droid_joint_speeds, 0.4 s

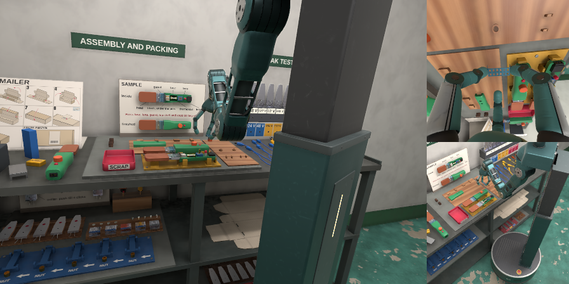R joints 31 19 111 -10 -97 -150, 451 -212 98, 10 18 -98, -47 87 11, 53, tips 0 -30 154, 30 17 155, -34 20 152. Torso joints 666. Base. Camera -313 537 357, 67 -70 -27, -70 -71 8

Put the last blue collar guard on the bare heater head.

[-0.54, -0.29, 0.58, -0.31, -0.37, 0.32, 0.74, 0.000, 0.000, 0.000, 0.000, 0.000, 0.000, 0.000, 0.000, 0.000, 0.000, 0.000, 0.000, 0.000]
